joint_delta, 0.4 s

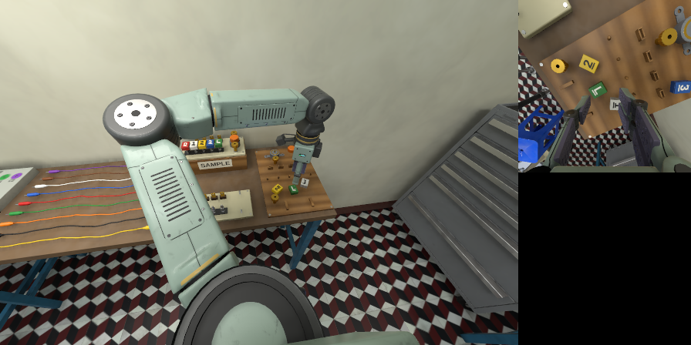R joints -34 112 86 114 68 86 -144, 619 -189 78, 0 1 -100, 90 -43 -1, 46. Torso joints 595. Base. Head -7 47. Camera 235 -10 516, 68 -8 -73, -12 -99 0

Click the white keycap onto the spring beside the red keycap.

R583476539453535488503500 B500500500 E500499
